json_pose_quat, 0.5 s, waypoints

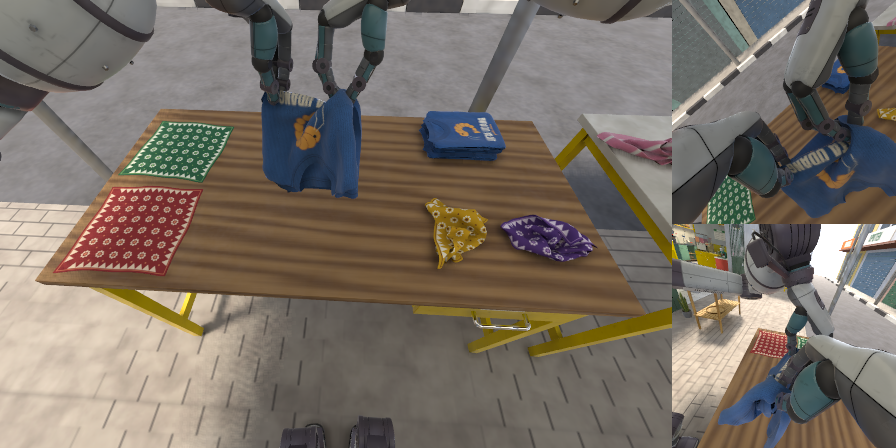R 624 -17 1166, -33 8 -94, 25 97 -1, 2, tips 23 50 151, 30 73 154, 6 72 154. L 656 110 1149, -16 5 -99, -95 26 17, 0, tips 23 -50 152, 29 -71 155, 6 -69 154. Base. Head 0 56. Camera 198 0 1406, 56 0 -83, 0 -100 0
{"right": {"position": [0.624, -0.017, 1.166], "rotation": [0.173, -0.126, -0.977, -0.018], "gripper": 0.002, "thumb": [0.023, 0.050, 0.151], "index": [0.030, 0.073, 0.154], "middle": [0.006, 0.072, 0.154]}, "left": {"position": [0.656, 0.110, 1.149], "rotation": [0.049, 0.604, -0.793, -0.069], "gripper": 0.000, "thumb": [0.023, -0.050, 0.152], "index": [0.029, -0.071, 0.155], "middle": [0.006, -0.069, 0.154]}, "base": [0.000, 0.000, 0.000], "head": [-0.001, 0.977]}

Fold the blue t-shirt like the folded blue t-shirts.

{"right": {"gripper": 0.000, "thumb": [0.024, 0.069, 0.143], "index": [0.029, 0.057, 0.148], "middle": [0.006, 0.065, 0.150]}, "left": {"position": [0.656, 0.110, 1.150], "thumb": [0.024, -0.070, 0.143], "index": [0.029, -0.053, 0.148], "middle": [0.007, -0.061, 0.150]}, "base": [0.011, -0.029, -0.024]}
